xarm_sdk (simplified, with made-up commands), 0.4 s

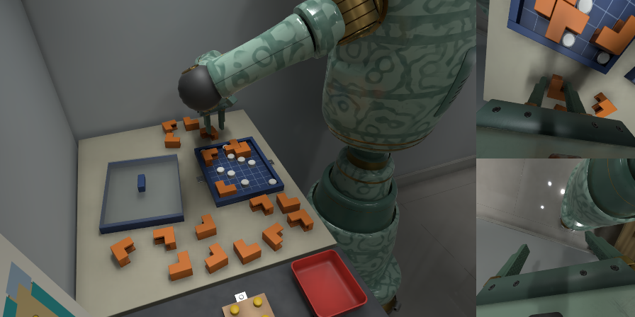R 131 -282 696, -26 4 -96, 3 100 3, 110. L 423 240 796, 0 -1 -100, 35 94 -1, 35. Base. Camera -202 898 1410, 48 -60 -64, -78 -63 0
right.set_servo_cartesian([131.0, -282.5, 695.7, 178.2, -15.4, 178.8])
right.set_gripper_position(850)
left.set_servo_cartesian([422.8, 240.0, 796.0, -179.3, 0.1, 159.5])
left.set_gripper_position(274)
base.move(0.0, 0.0, 0.0)

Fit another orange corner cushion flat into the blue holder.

right.set_servo_cartesian([131.2, -282.6, 695.6, 178.2, -15.4, 178.8])
left.set_servo_cartesian([431.6, 242.6, 790.6, -179.3, 0.0, 154.9])
base.move(-0.1, 0.0, 0.0)
